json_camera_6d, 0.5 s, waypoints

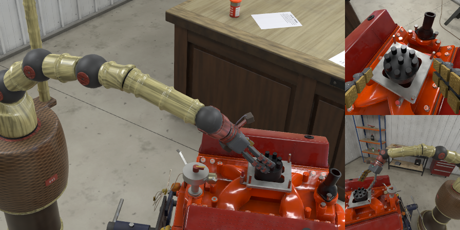R 288 133 1688, 65 43 63, 35 56 -75, 114. Camera 1482, 1 -80 -59
{"arm": {"position": [0.288, 0.133, 1.688], "rotation": [0.673, -0.707, -0.217, 0.351, 0.563, -0.748], "gripper": 0.114}}

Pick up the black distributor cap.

{"arm": {"position": [0.330, 0.174, 1.742], "rotation": [0.673, -0.707, -0.217, 0.351, 0.563, -0.748], "gripper": 0.114}}
